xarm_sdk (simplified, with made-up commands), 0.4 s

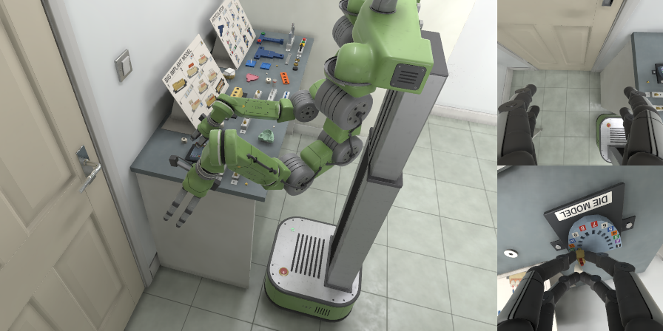R 602 -29 51, 50 -6 -86, 28 96 9, 8, tips 18 -11 147, 18 13 146, -18 5 146, -18 -7 146. L 442 459 298, 46 0 -89, 0 -100 0, 126, tips 18 74 147, 18 -74 147, -18 -74 147, -18 74 147. Base. Camera 134 1037 1085, 16 -68 -71, -97 -26 3
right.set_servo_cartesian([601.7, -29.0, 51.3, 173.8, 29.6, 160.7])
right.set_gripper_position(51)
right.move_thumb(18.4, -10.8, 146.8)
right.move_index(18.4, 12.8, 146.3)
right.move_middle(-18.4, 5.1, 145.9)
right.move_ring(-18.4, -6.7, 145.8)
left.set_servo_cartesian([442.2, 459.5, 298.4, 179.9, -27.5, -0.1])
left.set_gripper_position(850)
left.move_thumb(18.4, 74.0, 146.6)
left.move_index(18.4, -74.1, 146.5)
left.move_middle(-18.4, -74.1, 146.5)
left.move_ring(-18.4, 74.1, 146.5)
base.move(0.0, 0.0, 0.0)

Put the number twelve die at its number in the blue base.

right.set_servo_cartesian([600.7, -28.8, 44.1, 173.5, 29.2, 160.6])
right.set_gripper_position(0)
right.move_thumb(18.2, 1.4, 141.2)
right.move_index(18.4, -4.7, 138.4)
right.move_middle(-18.4, -10.1, 138.2)
right.move_ring(-18.4, 8.5, 138.1)
left.set_servo_cartesian([442.8, 459.6, 298.2, 179.9, -27.4, -0.1])
base.move(0.1, 0.1, 0.0)
